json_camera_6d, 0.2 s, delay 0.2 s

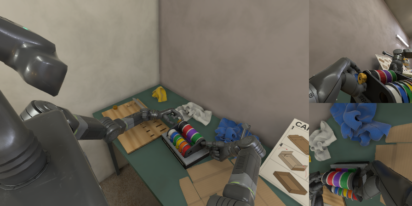R 247 207 787, -85 -6 52, 39 60 70, 16, tips 14 25 124, 15 67 125, 6 45 63, -10 43 56, -22 42 51. L 145 108 922, 75 61 -26, -59 79 16, 16, tips 15 -25 124, 15 -67 125, 7 -45 63, -11 -42 56, -22 -42 51. Base. Camera 741, -3 -80 -60
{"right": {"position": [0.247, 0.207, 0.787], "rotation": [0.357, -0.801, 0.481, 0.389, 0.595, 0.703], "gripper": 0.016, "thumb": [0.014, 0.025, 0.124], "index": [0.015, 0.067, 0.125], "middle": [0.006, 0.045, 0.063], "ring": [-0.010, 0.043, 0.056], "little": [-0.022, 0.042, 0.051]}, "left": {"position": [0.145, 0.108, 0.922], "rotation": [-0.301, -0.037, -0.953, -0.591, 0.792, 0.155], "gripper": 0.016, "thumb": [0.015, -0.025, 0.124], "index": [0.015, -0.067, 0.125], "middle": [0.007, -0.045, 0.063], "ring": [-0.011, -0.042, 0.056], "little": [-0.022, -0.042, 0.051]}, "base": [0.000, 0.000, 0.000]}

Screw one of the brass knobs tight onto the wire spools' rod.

{"right": {"position": [0.249, 0.209, 0.788], "rotation": [0.301, -0.870, 0.392, 0.504, 0.493, 0.709], "gripper": 0.019, "thumb": [0.014, 0.022, 0.125], "index": [0.015, 0.068, 0.125], "middle": [0.006, 0.044, 0.063], "ring": [-0.010, 0.043, 0.056], "little": [-0.022, 0.042, 0.051]}, "left": {"position": [0.145, 0.109, 0.922], "rotation": [-0.230, -0.123, -0.966, -0.669, 0.740, 0.065], "gripper": 0.019, "thumb": [0.015, -0.023, 0.124], "index": [0.015, -0.068, 0.125], "middle": [0.007, -0.044, 0.063], "ring": [-0.011, -0.043, 0.056], "little": [-0.022, -0.042, 0.051]}, "base": [0.000, 0.000, 0.000]}
